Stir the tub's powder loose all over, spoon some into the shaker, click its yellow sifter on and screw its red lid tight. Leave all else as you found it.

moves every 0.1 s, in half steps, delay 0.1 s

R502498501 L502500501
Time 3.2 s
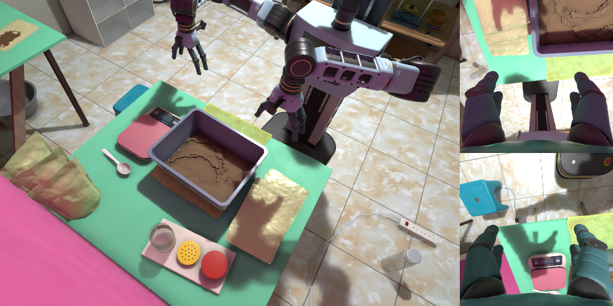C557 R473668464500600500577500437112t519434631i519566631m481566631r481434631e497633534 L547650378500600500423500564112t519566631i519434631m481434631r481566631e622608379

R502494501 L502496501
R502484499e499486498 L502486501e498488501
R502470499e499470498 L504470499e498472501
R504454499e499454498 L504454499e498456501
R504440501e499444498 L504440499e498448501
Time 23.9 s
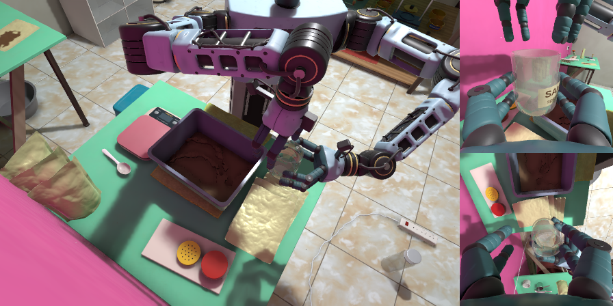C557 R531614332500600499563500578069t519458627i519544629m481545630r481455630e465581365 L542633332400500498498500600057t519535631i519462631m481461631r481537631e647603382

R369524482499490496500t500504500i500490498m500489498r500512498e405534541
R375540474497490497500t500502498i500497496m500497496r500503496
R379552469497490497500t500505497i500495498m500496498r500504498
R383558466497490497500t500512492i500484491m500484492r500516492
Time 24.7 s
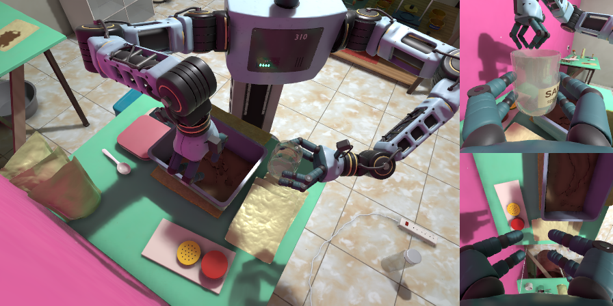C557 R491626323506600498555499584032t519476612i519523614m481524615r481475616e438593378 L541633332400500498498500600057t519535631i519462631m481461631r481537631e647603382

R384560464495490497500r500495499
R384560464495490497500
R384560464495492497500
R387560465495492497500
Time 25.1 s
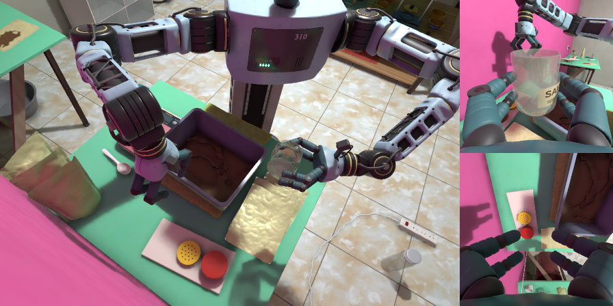C557 R473635317509600496550499587040t519472613i519528612m481528613r481472613e432599384 L541633332400500498498500600057t519535631i519462631m481461631r481537631e647603382

R398552468496492499500
R418542475
R446528484
R473514491
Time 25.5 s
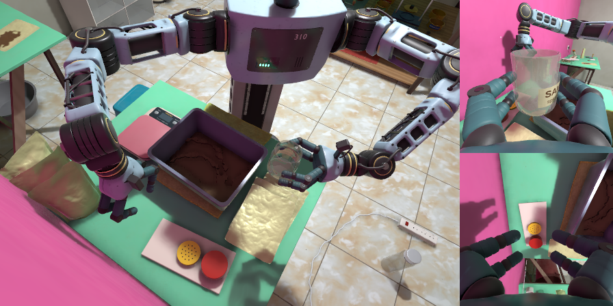C557 R456644311511599495546499589040t519472613i519528612m481529613r481472613e429603387 L541633332400500498498500600057t519535631i519462631m481461631r481537631e647603382

R491504496498500501500
hold
hold
hold
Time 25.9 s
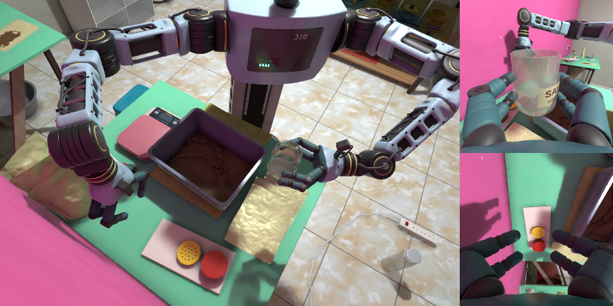C557 R452646310511599494545500589040t519472613i519528612m481529613r481472613e429603387 L541633332400500498498500600057t519535631i519462631m481461631r481537631e647603382

hold
R503498503
R505498503
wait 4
B497499497
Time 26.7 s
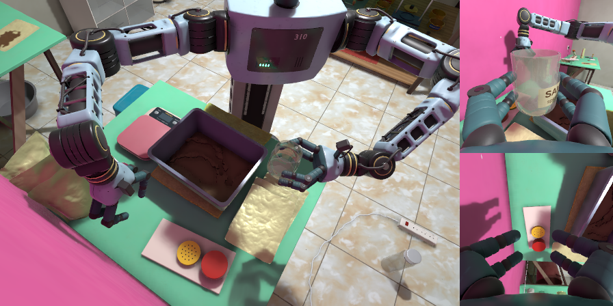C557 R453646310511599494545500589040t519472613i519528612m481529613r481472613e429603387 L541633332400500498498500600057t519535631i519462631m481461631r481537631e647603382

B487494490
B474488479
B460483468
B450480460
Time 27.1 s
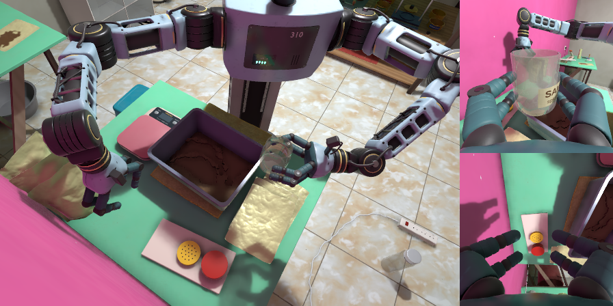C557 R445647319510599494549500587040t519472613i519528612m481529613r481472613e425603395 L534634338400500502502500600057t519535631i519462631m481461631r481537631e643603384

B444477455
R502498501 B442476453
B444477455
B450480460
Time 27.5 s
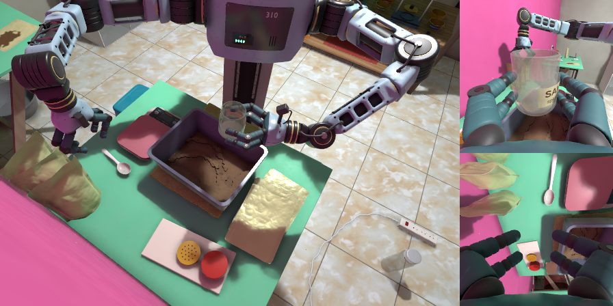C557 R417646356510599492560500580040t519472613i519528612m481529613r481472613e409603431 L508633363401500515515500599057t519535631i519462631m481461631r481537631e624603393

B460484468
B473489478
B488494490
hold
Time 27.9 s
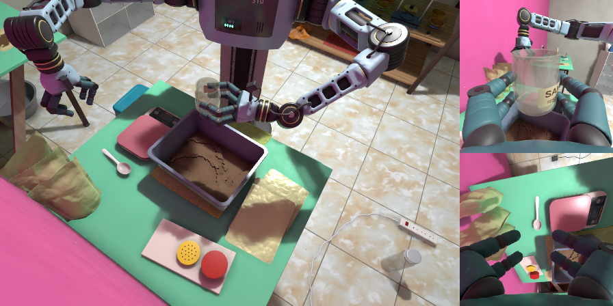C557 R403646381509599491566500575040t519472613i519528612m481529613r481472613e400603459 L494633381403500523523500597057t519535631i519462631m481461631r481537631e610603402

hold
hold
hold
hold
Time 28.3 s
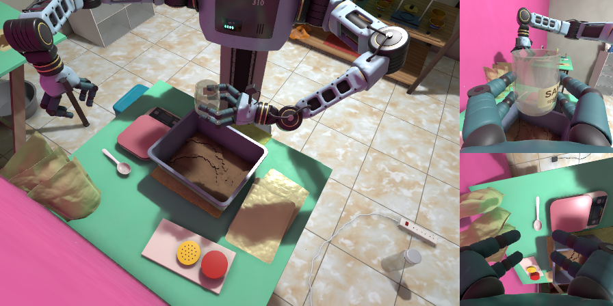C557 R403647380509599492566500575040t519472613i519528612m481529613r481472613e400603461 L494634380403500523523500597057t519535631i519462631m481461631r481537631e609603402

hold
hold
hold
hold
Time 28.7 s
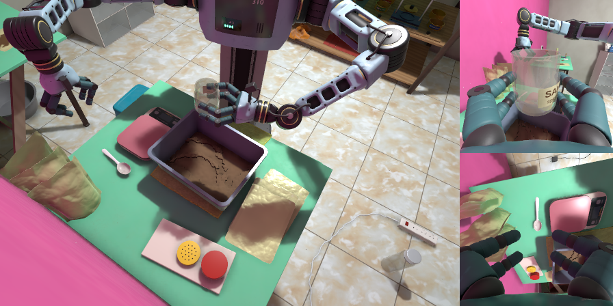C557 R403646380509599492566500575040t519472613i519528612m481529613r481472613e399603461 L494633380403500523523500597057t519535631i519462631m481461631r481537631e609603402

hold
hold
hold
R502514499 L519498495500496500500
R504534499 L542498486500492500500
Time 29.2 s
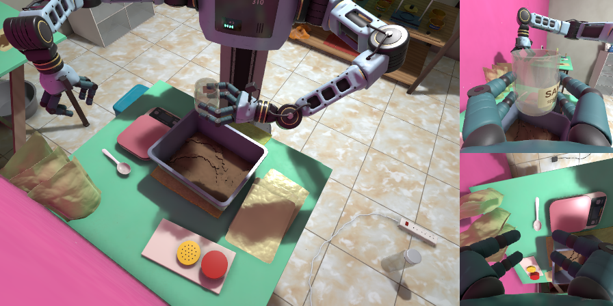C557 R403646380509599492566500575040t519472613i519528612m481529613r481472613e399603461 L494633380403500523523500597057t519535631i519462631m481461631r481537631e610603402

R505566496 L579496472500486500500
R507592494 L612496461500482500500
R506612492 L634496453500478500500
R506622492 L645494447500476500500
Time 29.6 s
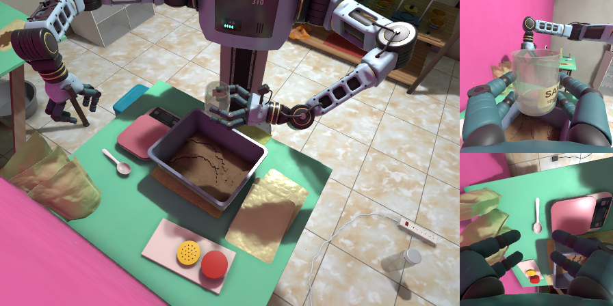C557 R403655379509599492566500575040t519472613i519528612m481529613r481472613e399606461 L504633376401500516516500599056t519535631i519462631m481461631r481537631e617602406

R507626494 L647496447499476498500
R505626496e505528482 L647496447499474498500
R504626499 L647494447499474498500
R502622499 L647494447500474500500
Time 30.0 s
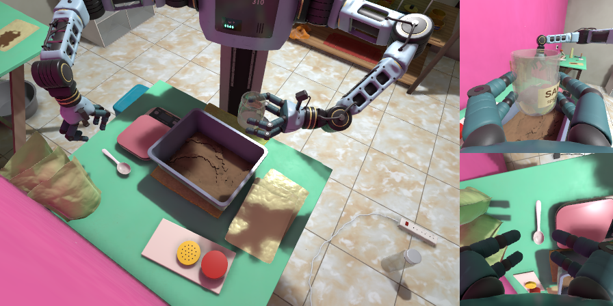C557 R404675378509599493566499575040t519472613i519528612m481529613r481472613e400611459 L526633368400501503503500600056t519535631i519462631m481461631r481537631e631602417

R502602501 L649494446500476500500
R501576502 L647496447500476500500e541526557
R501544502 L649496446501474498500e535528553
L647496447501474498500
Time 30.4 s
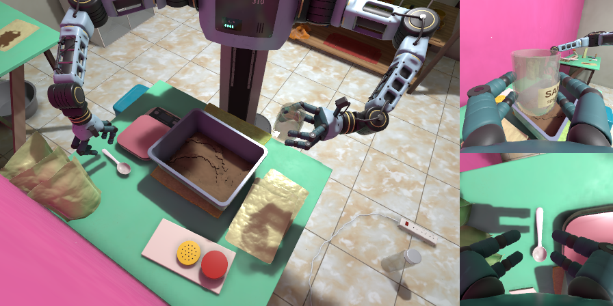C557 R405692378510599493566499575040t519472613i519528612m481529613r481472613e401615456 L550632358401501489489500599056t519535631i519462631m481461631r481537631e639604428

L649494446499474498500
R501502502 L647494447500474500500
L647494445500474500500
L647494445500472500500
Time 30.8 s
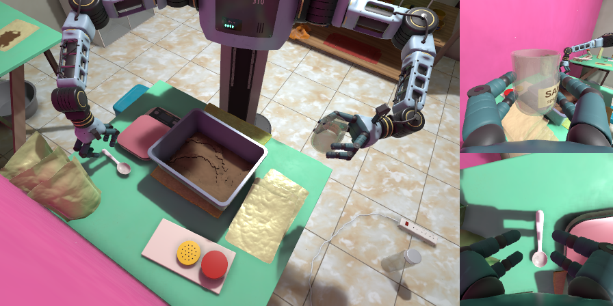C557 R405695378509599492566500575040t519472613i519528612m481529613r481472613e401616455 L573631349403502475475500597056t519535631i519462631m481461631r481537631e643608435

R501498502500498500500 L645494445499472498500
L639494449499474498500
L617496457499478498500
L588496467500484500500
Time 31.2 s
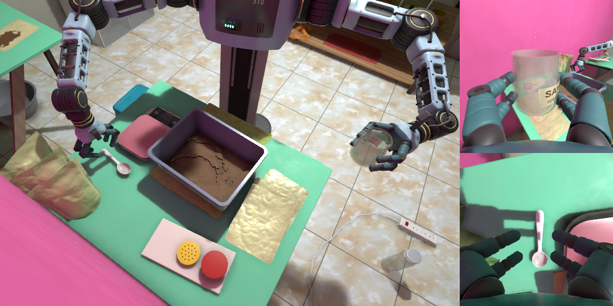C557 R405695378509599492565500576040t519472613i519528612m481529613r481472613e401616455 L596631340408503461461500592056t519535631i519462631m481461631r481537631e644609436

L553496481500490500500
R499500502
hold
hold
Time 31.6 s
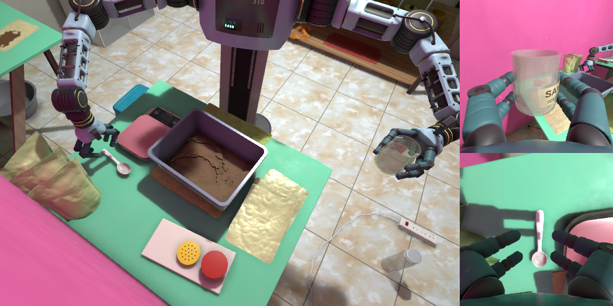C557 R405695378509599492565500576040t519472613i519528612m481529613r481472613e401616455 L608630336411503455455500589056t519535631i519462631m481461631r481537631e643609434

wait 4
R498500501 L496498501
hold
hold
R499500502
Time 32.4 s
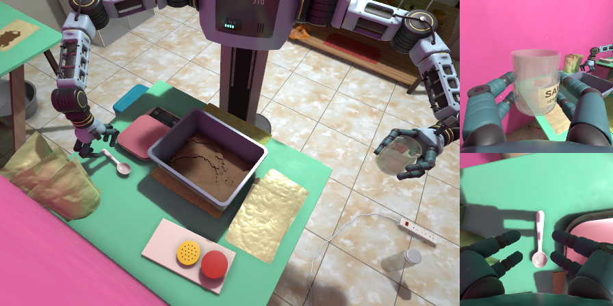C557 R404695378509599492565500576040t519472613i519528612m481529613r481472613e401616455 L608630336411503455455500589056t519535631i519462631m481461631r481537631e642609434

hold
hold
R499506502
R499516502
R498534501
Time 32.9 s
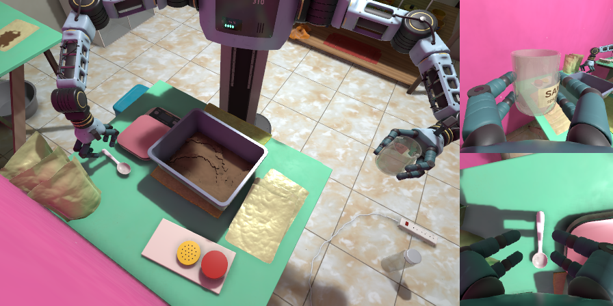C557 R404695378509599492565500576040t519472613i519528612m481529613r481472613e401616455 L607630336411503455455500589056t519535631i519462631m481461631r481537631e642609434

R499546502
R501550502
R501544502
R501532502
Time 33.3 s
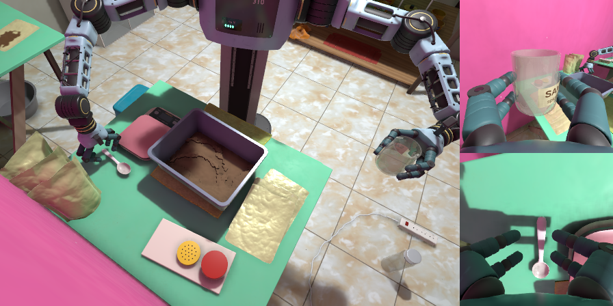C557 R404702378509599492565500576040t519472613i519528612m481529613r481472613e402619454 L607630335411503455455500589056t519535631i519462631m481461631r481537631e642609434

R500522500
R495512497499500502500
R489504491497500503500
R483498484493500506500
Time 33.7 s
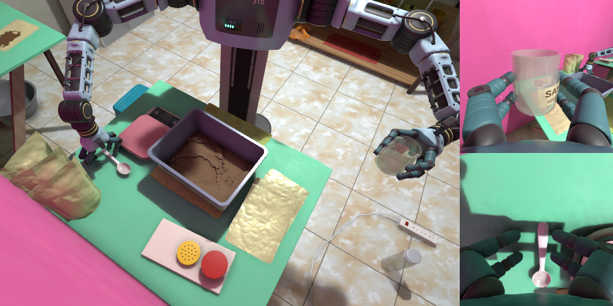C557 R404706377509599492565500576040t519472613i519528612m481529613r481472613e403621452 L607630336411503455455500589056t519535631i519462631m481461631r481537631e642609434

R480496479491500507500
R480496479491500507500i500501501
R485496481
R491494490497494503500
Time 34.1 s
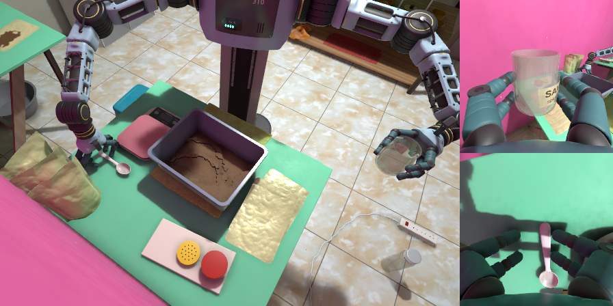C557 R401706374506599489565504576040t519472613i519528612m481529613r481472613e404621451 L607630336411503455455500589056t519535631i519462631m481461631r481537631e642609434

R499488498500484500500
R508482506503474497500e502488491
R511478511507468496500t500503497i500496497m500497497r500503497e502486493
R511478511507468496500t500508496i500491496m500491496r500508496 Le497494497
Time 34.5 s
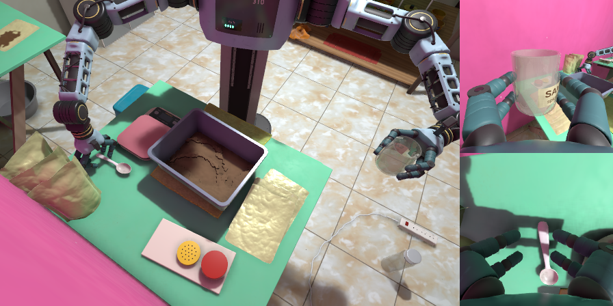C557 R401704373507599489558505581041t519472613i519529613m481529613r481472613e404621450 L607630336411503455455500589056t519535631i519462631m481461631r481537631e642609434

R511480509507472496500t500500499i500499500m500499500r500501500
R508486508505482496500t500504498i500493497m500493497r500507497
R504494505503490497500t500503499i500499498m500496499r500504499
Rt500502499i500500498m500498499r500502499
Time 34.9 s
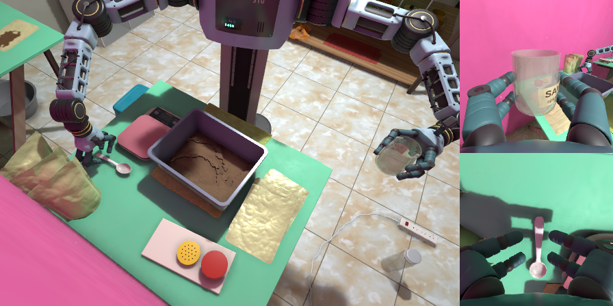C557 R402701375510599494546501589030t519477610i519523610m481522610r481478610e405619449 L607630336411503455455500589056t519535631i519462631m481461631r481537631e642608433

R501498502t500503499i500495498m500496498r500504498
Rt500507496i500487494m500489494r500511494
Rt500502499i500497499m500497499r500503499
R501504504500502500500t500499501i500502501m500503501r500497501
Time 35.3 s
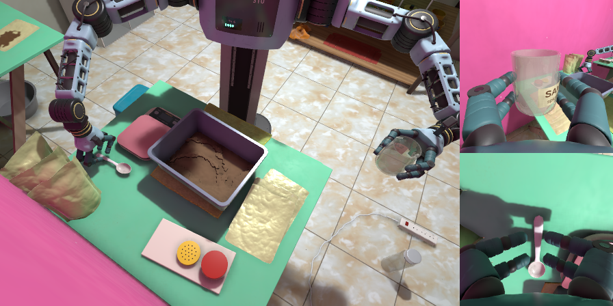C557 R403701375511599495545500589017t519483607i519515606m481515606r481485606e405619449 L607630336411503455455500589056t519535631i519462631m481461631r481537631e642608433

R502512506500506500500i500505503m500506503r500494503
R500522508
R500528506500506500500
R499528504
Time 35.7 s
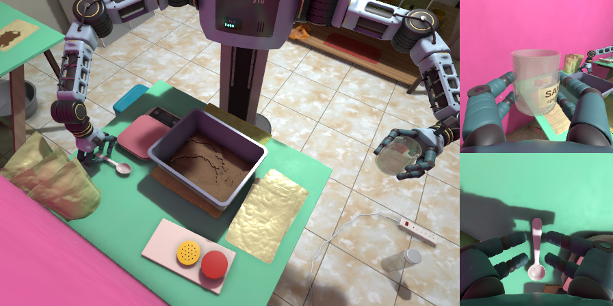C557 R403703375511599495547500588023t519480609i519519609m481519609r481481609e405619449 L607630336411503455455500589056t519535631i519462631m481461631r481537631e642608433

R501524504
R501516502
hold
hold
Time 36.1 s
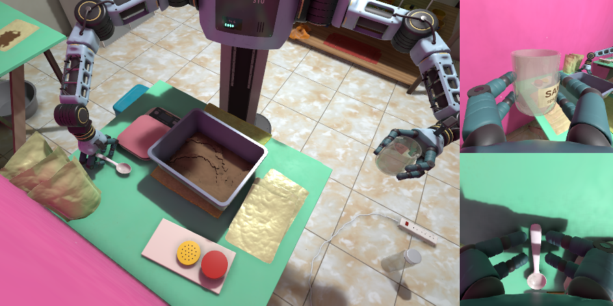C557 R403707376511599495548500588023t519480609i519519609m481520609r481480609e406621449 L607630335411503455455500589056t519535631i519462631m481461631r481537631e642608433

hold
Rt500505500i500495500m500495500r500505500
hold
Rt500505500i500495500m500495500r500505500
R499500502t500505500i500495500m500495500r500505500
